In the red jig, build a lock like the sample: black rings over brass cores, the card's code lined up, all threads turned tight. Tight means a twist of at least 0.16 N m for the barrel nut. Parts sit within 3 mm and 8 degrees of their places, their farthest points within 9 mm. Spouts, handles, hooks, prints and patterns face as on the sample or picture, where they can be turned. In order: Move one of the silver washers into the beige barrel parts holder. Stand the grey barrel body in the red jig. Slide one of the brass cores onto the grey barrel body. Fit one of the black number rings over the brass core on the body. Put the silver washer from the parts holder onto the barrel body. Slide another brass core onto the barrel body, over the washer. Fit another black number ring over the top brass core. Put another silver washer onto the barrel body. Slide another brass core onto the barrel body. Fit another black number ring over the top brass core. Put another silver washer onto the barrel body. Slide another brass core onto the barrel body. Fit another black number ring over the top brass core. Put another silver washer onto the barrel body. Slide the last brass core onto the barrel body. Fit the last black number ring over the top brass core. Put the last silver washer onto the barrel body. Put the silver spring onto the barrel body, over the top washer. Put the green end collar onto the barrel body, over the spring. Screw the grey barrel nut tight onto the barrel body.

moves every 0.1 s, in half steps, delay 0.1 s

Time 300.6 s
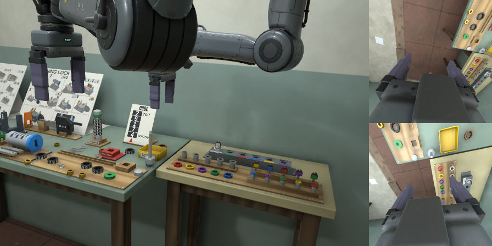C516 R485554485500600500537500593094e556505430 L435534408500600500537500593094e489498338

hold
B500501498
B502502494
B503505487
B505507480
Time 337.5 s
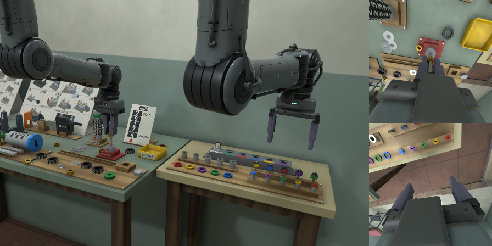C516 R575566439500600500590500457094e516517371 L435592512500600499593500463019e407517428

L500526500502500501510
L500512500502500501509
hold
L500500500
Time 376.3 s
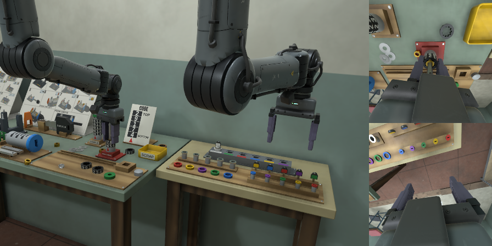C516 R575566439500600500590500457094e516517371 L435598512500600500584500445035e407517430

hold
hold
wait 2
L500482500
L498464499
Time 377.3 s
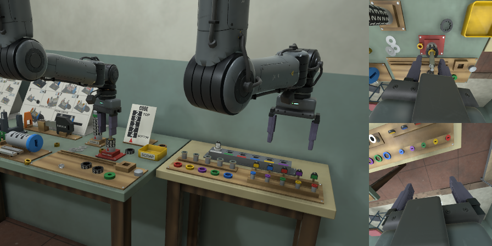C516 R575566439500600500590500457094e516517371 L432587509500600501585500447044e405517425

L421460509503484499500
L417480539503484499500
L424506560502484501500
L435530570502484501500
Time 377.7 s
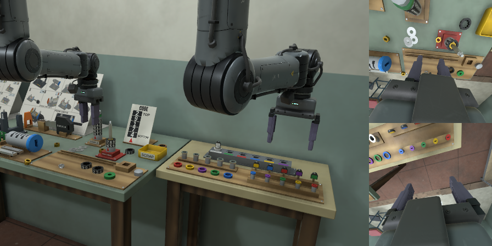C516 R575566439500600500590500457094e516517371 L415580513501600502591500458041e404517421

L447554565502484501500
L460568556502484501500
L475572541502488501500
L485568526504494502500
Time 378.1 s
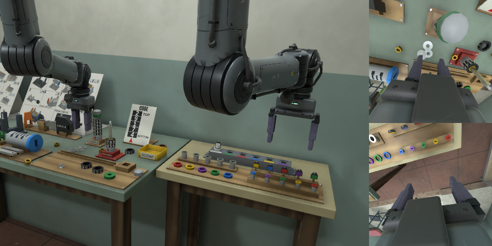C516 R575566439500600500590500457094e516517371 L404593527500600503595500469041e404516435

L495552511502496501500
L499534502
L499516502
L500506500
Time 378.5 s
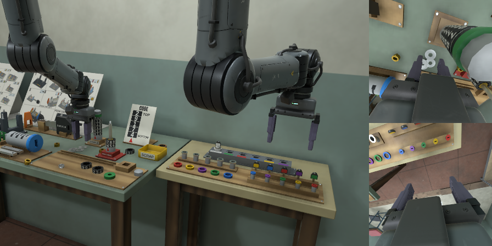C516 R575566439500600500590500457094e516517371 L403603529500600503596501471041e404514443

hold
hold
L500500500
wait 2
L500510500
L502522501
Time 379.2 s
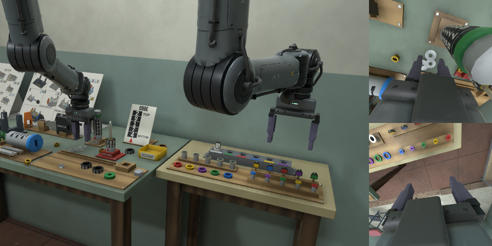C516 R575566439500600500590500457094e516517371 L403603529500600504596501471041e404514443

L501530503
L501532503
L499526502
L499518502
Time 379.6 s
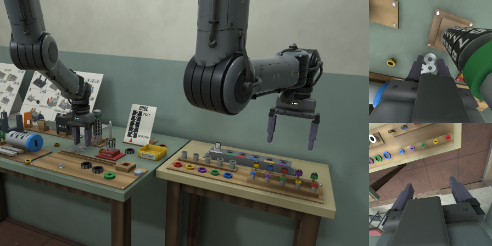C516 R575566439500600500590500457094e516517371 L403609529500600503596501471041e404513446

hold
hold
L501502498502500501460
hold
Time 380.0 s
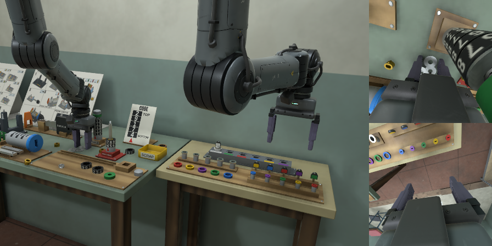C516 R575566439500600500590500457094e516517371 L403612530500600504596501471041e404513448

hold
hold
hold
L496502500500500500500
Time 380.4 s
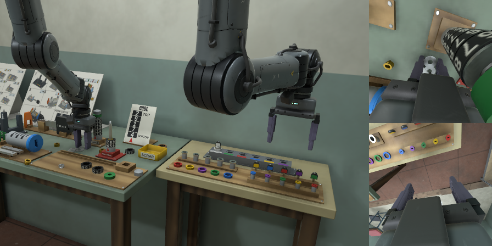C516 R575566439500600500590500457094e516517371 L403612529500600504596501471033e404513448

L498502499
hold
hold
L501484498
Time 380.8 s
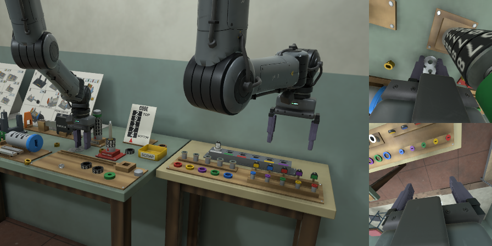C516 R575566439500600500590500457094e516517371 L403612530500600504596501471033e404513448

L502462496
L502434496501500498500
L507412495
L522406487501500498500
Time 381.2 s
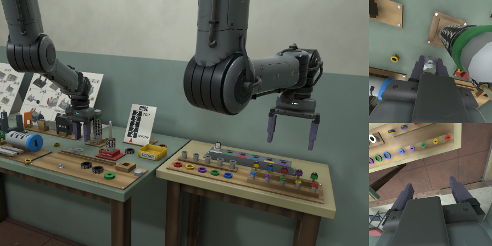C516 R575566439500600500590500457094e516517371 L403600529501600505596501471033e404515442

L540408478504500497500
L556418470504500497500
L567428465502500496500
L575438462502500496500
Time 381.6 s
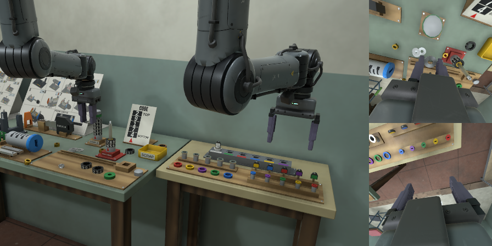C516 R575566439500600500590500457094e516517371 L413581523502600507596500471033e406517431

L578446461502500496500
L573458463502500496500
L564472468
L548486477501500498500
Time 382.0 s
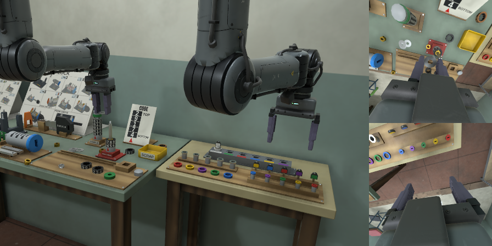C516 R575566439500600500590500457094e516517371 L429570515504599509596498471033e406517423

L531494484
L515498492
hold
hold
